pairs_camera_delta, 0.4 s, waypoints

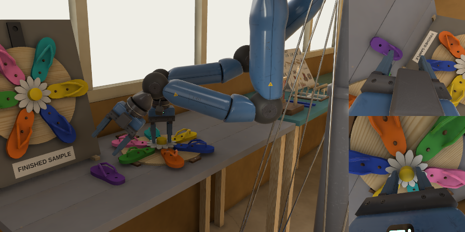R -48 85 1266, 1 96 27, -99 5 -15, 48. L -199 77 1004, -66 73 19, -74 -67 -1, 69. Base. Camera 461, -1 -96 -27

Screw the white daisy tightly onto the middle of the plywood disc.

R: position x=+0 y=+0 z=+0 rotation rx=-0.3 ry=-51.8 rz=-14.3 | base forward=+0 left=+0 turn_left=+0.0
